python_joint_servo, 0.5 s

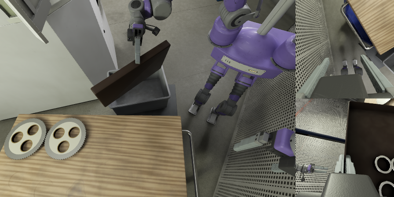R joints 47 19 125 86 79 -14, 469 -396 997, 82 53 -21, -8 -26 -96, 4. L joints -12 41 65 -2 81 12, 591 51 1011, 0 0 -100, 0 -100 0, 80. Torso joints 249. Camera 753 -148 1402, -37 -28 -89, -53 85 -5
right.servo_j([0.825, 0.332, 2.188, 1.498, 1.387, -0.248])
right.gripper.move(0.004)
left.servo_j([-0.206, 0.715, 1.134, -0.034, 1.410, 0.210])
left.gripper.move(0.080)
torso.move(0.249)

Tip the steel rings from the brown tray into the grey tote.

right.servo_j([0.946, 0.632, 2.570, 1.609, 1.434, -0.175])
right.gripper.move(0.000)
left.servo_j([-0.206, 0.711, 1.137, -0.034, 1.410, 0.209])
